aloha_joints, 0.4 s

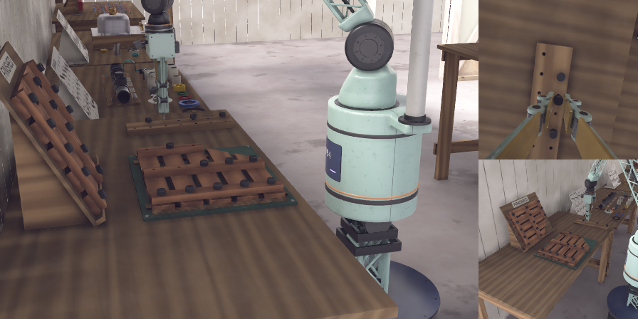R joints 26 33 118 0 28 -26, 620 -294 79, 0 0 -100, 0 -100 0, 20. Torso joints 65. Base. Camera 857 1799 613, -22 -92 -33, -97 23 -1
[0.462, 0.584, 2.063, -0.003, 0.492, -0.458, 0.12, 0.065, 0.000, 0.000, 0.000]

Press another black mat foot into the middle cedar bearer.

[0.408, 0.519, 2.073, -0.002, 0.551, -0.405, 0.00, 0.065, 0.000, 0.000, 0.000]
